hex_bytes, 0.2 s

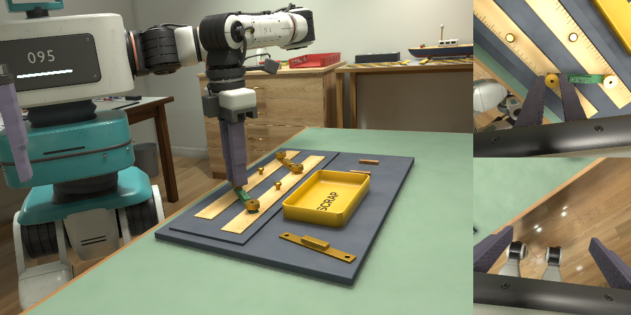R -346 137 446, 0 100 0, -96 0 -29, 128. L -25 256 699, 0 100 0, 41 0 -91, 23. Base. Camera 307, -3 30 95, 100 10 0

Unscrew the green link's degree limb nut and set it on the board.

8008008008008008000008027FD7DB8028057A5FF9800800800
